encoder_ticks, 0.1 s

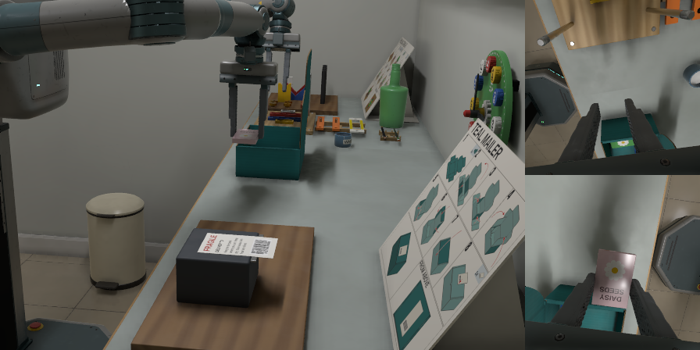R joints 98 12 -97 89 -82 86 -16, 611 16 975, -1 -1 -100, -100 -3 1, 54. L joints 89 67 -81 76 -73 94 -77, 612 512 1001, 1 -34 -94, 100 3 0, 40. Torso joints 685. Base. Camera 869 -1443 1332, -14 94 -30, 99 16 3
3167,2190,947,3055,1120,3024,1862,54,3065,2806,1122,2914,1221,3112,1168,40,685,0,0,2048

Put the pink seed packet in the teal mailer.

3166,2074,945,2947,1128,3016,1865,52,3067,2806,1123,2914,1221,3114,1169,40,684,0,0,2048
